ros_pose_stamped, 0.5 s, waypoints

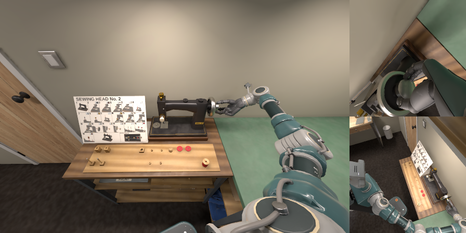R 550 -464 214, 35 94 0, 17 -6 -98, 44, tips 17 16 125, 25 74 125, 7 76 125, -10 40 58, -22 40 52. Base. Head -21 44. Camera 131 -35 654, 68 -25 -69, -35 -94 0
pose: {position: {x: 0.5498, y: -0.4639, z: 0.2139}, orientation: {x: -0.703, y: 0.063, z: -0.185, w: 0.684}}
gripper: {position: 0.0441}
thumb: {thumb_x: 0.0165, thumb_y: 0.0162, thumb_z: 0.1247}
index: {index_x: 0.0247, index_y: 0.0745, index_z: 0.1253}
middle: {middle_x: 0.0066, middle_y: 0.0761, middle_z: 0.1253}
ring: {ring_x: -0.0099, ring_y: 0.0400, ring_z: 0.0578}
little: {little_x: -0.0217, little_y: 0.0405, little_z: 0.0522}
base: {forward: 0.0000, left: 0.0000, turn_left: 0.000}
head: {pan: -0.360, tilt: 0.762}

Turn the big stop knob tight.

pose: {position: {x: 0.5479, y: -0.4632, z: 0.2159}, orientation: {x: -0.650, y: -0.278, z: -0.485, w: 0.515}}
gripper: {position: 0.0496}
thumb: {thumb_x: 0.0153, thumb_y: 0.0139, thumb_z: 0.1247}
index: {index_x: 0.0237, index_y: 0.0795, index_z: 0.1253}
middle: {middle_x: 0.0065, middle_y: 0.0800, middle_z: 0.1253}
ring: {ring_x: -0.0098, ring_y: 0.0390, ring_z: 0.0633}
little: {little_x: -0.0215, little_y: 0.0388, little_z: 0.0578}
base: {forward: 0.0006, left: -0.0002, turn_left: 0.000}
